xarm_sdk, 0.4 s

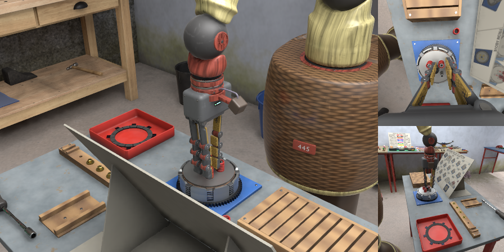R 492 -101 87, -1 1 -100, 98 -17 -1, 26. Camera 1154 331 620, -71 -51 -49, -57 82 -3
arm.set_servo_cartesian([491.5, -101.2, 86.9, -179.5, -0.2, 80.0])
arm.set_gripper_position(170)

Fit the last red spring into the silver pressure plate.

arm.set_servo_cartesian([493.0, -100.8, 94.8, -179.6, -0.2, 80.0])
arm.set_gripper_position(153)
